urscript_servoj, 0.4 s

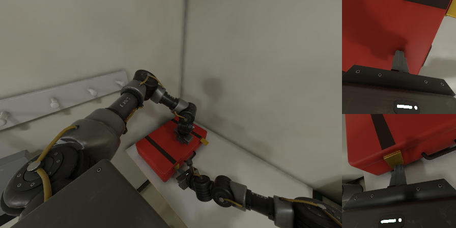R joints 62 -2 -112 90 -11 -34 -101, 398 212 858, 24 72 -65, 95 -31 1, 0. L joints 96 30 -125 101 -63 -15 -27, 541 294 921, 19 17 -97, -10 -98 -19, 0. Torso joints 820. Base. Head 38 38. Camera 114 49 1529, 62 49 -61, 62 -79 0
servoj([1.0800, -0.0424, -1.9627, 1.5782, -0.1967, -0.5887, -1.7545]) # right
rq_move(255) # right
servoj([1.6701, 0.5307, -2.1744, 1.7677, -1.0979, -0.2587, -0.4764]) # left
rq_move(255) # left
set_torso([0.820])
set_base([0.000, 0.000, 0.0000])
set_head([0.6647, 0.6637])

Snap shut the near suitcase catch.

servoj([1.0750, -0.0718, -1.9542, 1.5352, -0.2003, -0.5677, -1.7510]) # right
servoj([1.6491, 0.5357, -2.1776, 1.7471, -1.0697, -0.2600, -0.5009]) # left
rq_move(254) # left
set_base([0.000, 0.000, 0.0002])
